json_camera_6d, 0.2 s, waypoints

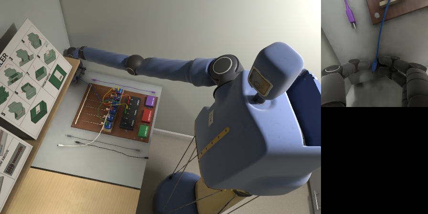R -615 -216 1920, -11 55 83, -50 69 -53, 21, tips 0 -23 160, 15 20 160, -15 20 160. Base. Camera 1557, 12 -54 -83
{"arm": {"position": [-0.615, -0.216, 1.920], "rotation": [0.860, 0.471, -0.195, -0.497, 0.691, -0.525], "gripper": 0.021, "thumb": [0.000, -0.023, 0.160], "index": [0.015, 0.020, 0.160], "middle": [-0.015, 0.020, 0.160]}, "base": [0.000, 0.000, 0.000]}

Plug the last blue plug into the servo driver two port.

{"arm": {"position": [-0.614, -0.219, 1.922], "rotation": [0.860, 0.472, -0.194, -0.498, 0.691, -0.525], "gripper": 0.020, "thumb": [0.000, -0.022, 0.159], "index": [0.015, 0.021, 0.161], "middle": [-0.015, 0.021, 0.161]}, "base": [0.000, 0.000, 0.000]}
